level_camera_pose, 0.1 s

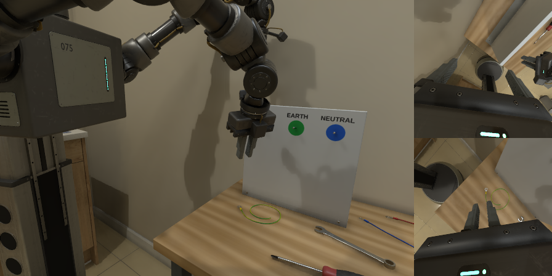R 105 176 578, -6 94 35, 92 -8 38, 18. L 163 -29 789, 0 100 0, -21 0 -98, 110. Base. Camera 375, 0 23 97, 100 -2 0
R526544395494594535592492538018 L541493447500600500479500402110 B500500500

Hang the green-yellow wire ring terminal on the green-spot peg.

R528557396493592538596495527018
